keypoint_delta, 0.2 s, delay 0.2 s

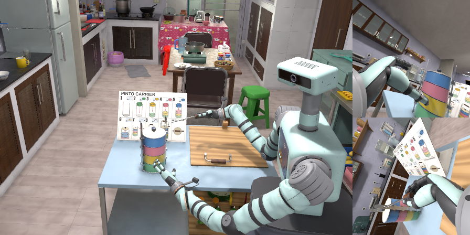R 137 745 1582, -84 -7 -53, -50 49 72, 9, tips 13 27 105, 20 48 105, 5 48 105. L -26 840 1238, -15 0 99, 82 55 13, 81, tips 13 10 103, 18 -89 104, 3 -90 105. Base. Camera 988, 1 43 90, 100 -3 0

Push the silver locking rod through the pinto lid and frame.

R492501496497504505505495492t501510497i499495498m500496498 L500500500500501501500500501 B500500500
